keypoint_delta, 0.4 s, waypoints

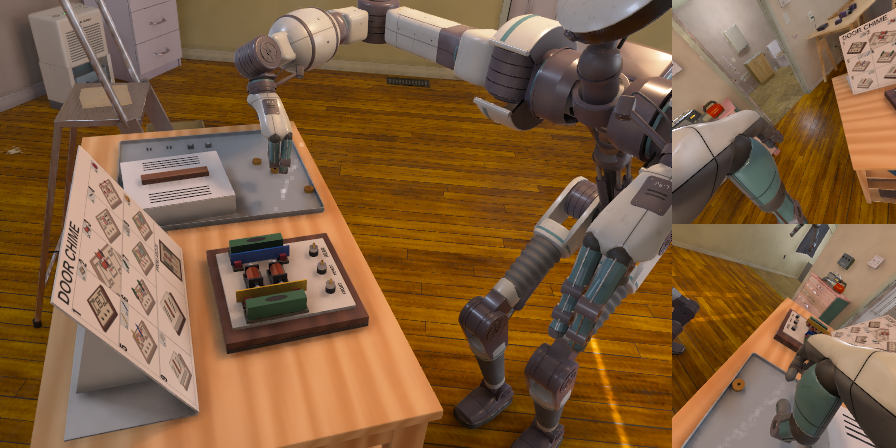R -105 652 1161, 0 100 -1, 27 -1 -96, 19, tips 24 31 133, 25 85 135, 9 54 92. L 325 437 494, 0 100 0, 72 0 70, 119, tips 22 14 152, 30 -130 154, 6 -130 154. Base. Camera 732, 3 57 82, 100 -5 0

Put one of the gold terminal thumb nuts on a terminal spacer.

R466528591499500506501501498t500500500i500500500m500500500 L500500500500500500500500500 B500500500
